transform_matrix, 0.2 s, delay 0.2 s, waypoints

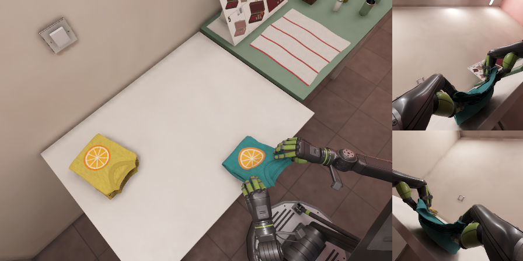R 391 -52 78, 66 51 -54, 48 27 84, 2, tips 15 35 125, 23 51 126, 4 52 127, -13 48 122, -28 49 109. L 387 76 77, 66 -51 -54, -49 26 -83, 3, tips 14 -35 126, 18 -54 126, 4 -53 126, -13 -47 121, -28 -49 109. Base. Camera 367 337 942, 33 -26 -91, -70 -72 -4
right matrix: -0.576 0.475 0.665 0.391 0.815 0.268 0.514 -0.052 0.066 0.838 -0.542 0.078; gripper: 0.002; thumb: 0.015 0.035 0.125; index: 0.023 0.051 0.126; middle: 0.004 0.052 0.127; ring: -0.013 0.048 0.122; little: -0.028 0.049 0.109
left matrix: -0.569 -0.486 0.663 0.387 -0.819 0.258 -0.513 0.076 0.079 -0.835 -0.545 0.077; gripper: 0.003; thumb: 0.014 -0.035 0.126; index: 0.018 -0.054 0.126; middle: 0.004 -0.053 0.126; ring: -0.013 -0.047 0.121; little: -0.028 -0.049 0.109
base: 0.000 0.000 0.000

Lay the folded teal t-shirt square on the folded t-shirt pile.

right matrix: -0.569 0.534 0.625 0.414 0.815 0.264 0.516 -0.052 0.111 0.803 -0.586 0.112; gripper: 0.000; thumb: 0.018 0.060 0.116; index: 0.020 0.036 0.120; middle: 0.005 0.044 0.122; ring: -0.012 0.048 0.122; little: -0.028 0.050 0.109
left matrix: -0.556 -0.547 0.626 0.411 -0.823 0.259 -0.505 0.076 0.114 -0.796 -0.594 0.112; gripper: 0.000; thumb: 0.018 -0.062 0.115; index: 0.019 -0.038 0.120; middle: 0.004 -0.045 0.122
